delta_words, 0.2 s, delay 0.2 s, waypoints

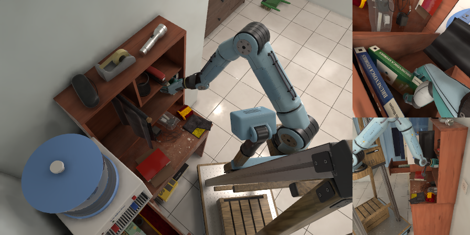R -87 1040 776, -70 14 70, -58 46 -67, 33, tips 15 23 124, 21 71 126, 4 71 125, -12 71 121, -28 74 109. Camera 1357, -2 89 46, 100 2 0

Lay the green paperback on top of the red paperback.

R right 6 down 36 away 6 tipnear 13 cw 5 tipright 4 close 1t500500501i500500500m500500501l500500500
